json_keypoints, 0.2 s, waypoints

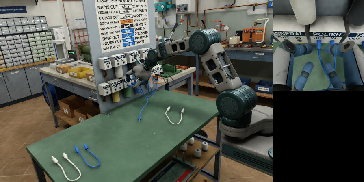R 724 118 176, 73 0 -68, -47 -72 -51, 45, tips 0 -31 158, 31 0 158, 0 32 157, -31 0 158. Base. Camera -134 903 538, 69 -64 -34, -70 -71 -8
{"arm": {"points": [636.7, 117.2, 257.5, 739.6, 140.8, 191.9, 709.2, 94.2, 159.2], "thumb": [0.0, -31.3, 157.6], "index": [31.3, 0.0, 157.6], "middle": [0.0, 32.3, 157.4], "ring": [-31.4, 0.0, 157.8]}, "base": [0.0, 0.0, 0.000]}

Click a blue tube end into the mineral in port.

{"arm": {"points": [627.3, 124.3, 273.1, 724.9, 146.7, 199.5, 697.9, 93.0, 175.7], "thumb": [0.0, -31.1, 157.7], "index": [31.7, 0.0, 158.1], "middle": [0.0, 31.8, 157.6], "ring": [-32.0, 0.0, 157.8]}, "base": [-0.2, 0.0, 0.000]}
